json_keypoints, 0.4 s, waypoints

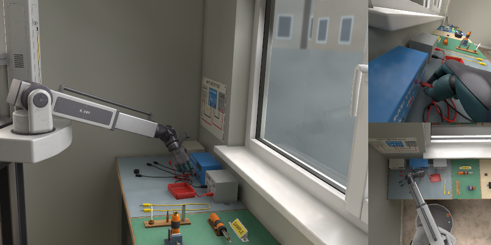R 635 395 38, 46 13 -88, 29 -96 1, 0, tips 15 42 122, 16 64 122, 7 33 71, -8 29 64, -17 31 57. Base. Camera 767 -1365 678, -10 97 -22, 99 11 4
{"arm": {"points": [580.0, 379.0, 143.4, 631.8, 404.2, 37.6, 637.6, 385.1, 37.8], "thumb": [15.2, 41.8, 122.2], "index": [15.6, 63.8, 122.5], "middle": [6.5, 32.8, 71.1], "ring": [-7.9, 29.0, 64.0], "little": [-17.2, 30.7, 56.8]}, "base": [0.0, 0.0, 0.000]}

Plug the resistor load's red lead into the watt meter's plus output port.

{"arm": {"points": [579.4, 381.3, 142.7, 632.5, 406.0, 37.5, 638.1, 386.8, 37.7], "thumb": [23.7, 83.7, 91.5], "index": [25.5, 19.6, 98.4], "middle": [6.5, 32.7, 72.1], "ring": [-7.7, 29.3, 63.1], "little": [-16.1, 30.8, 58.2]}, "base": [0.1, 0.0, 0.000]}
